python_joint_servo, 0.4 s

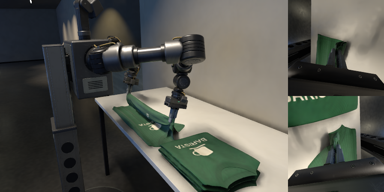R joints 100 41 -119 117 -71 13 73, 395 -298 113, -28 0 -96, -96 0 28, 5. L joints 101 46 -120 115 -73 12 67, 396 332 113, -27 0 -96, 96 0 -27, 7. Torso joints 761. Base. Camera -163 -1207 555, 39 88 -28, 91 -42 -4
right.servo_j([1.745, 0.718, -2.077, 2.034, -1.247, 0.219, 1.268])
right.gripper.move(0.005)
left.servo_j([1.758, 0.797, -2.093, 2.015, -1.274, 0.211, 1.165])
left.gripper.move(0.007)
torso.move(0.761)
base.move(0.000, 0.000, 0.000)

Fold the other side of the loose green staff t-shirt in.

right.servo_j([1.752, 0.720, -2.073, 2.044, -1.252, 0.225, 1.276])
right.gripper.move(0.006)
left.servo_j([1.763, 0.795, -2.090, 2.016, -1.282, 0.230, 1.166])
